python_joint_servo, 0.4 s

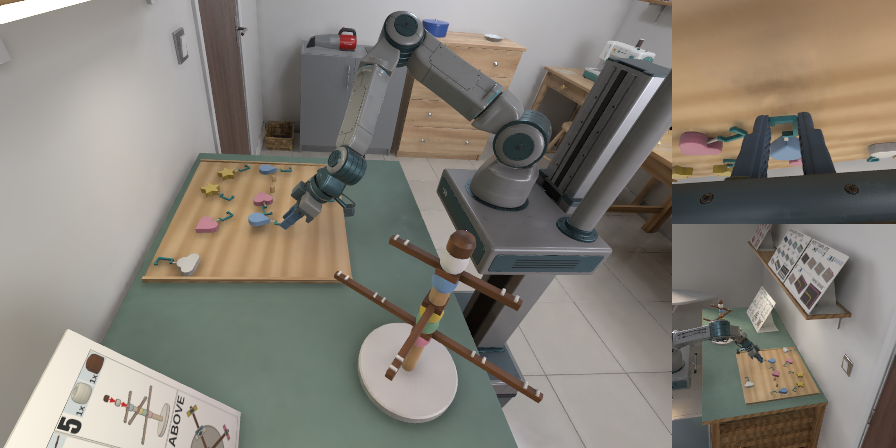R joints 36 63 59 118 57 -54 -71, 625 55 46, 60 -9 -79, 16 99 1, 22. Torso joints 544. Base. Camera 587 721 597, -10 -76 -64, -99 6 8
arm.servo_j([0.625, 1.091, 1.035, 2.064, 0.990, -0.946, -1.244])
arm.gripper.move(0.022)
torso.move(0.544)
base.move(0.000, 0.000, 0.000)

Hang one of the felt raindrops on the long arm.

arm.servo_j([0.684, 1.110, 1.335, 1.857, 1.709, -1.040, -1.679])
arm.gripper.move(0.000)
